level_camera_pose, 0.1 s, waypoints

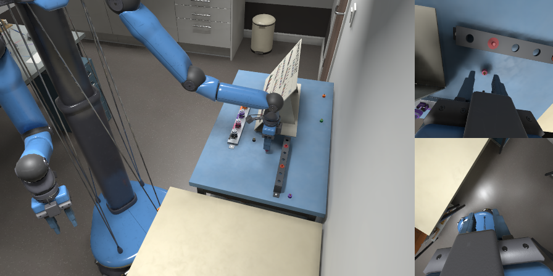R -469 839 480, 12 97 -22, -88 0 -47, 40. L 219 971 926, 0 100 1, -30 1 -95, 40. Base. Camera 1067, -3 71 71, 100 4 0
R383710370512597478412500453040 L555743481500600501470501405040 B500500500

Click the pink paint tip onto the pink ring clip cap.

L555749481500600500469500405040
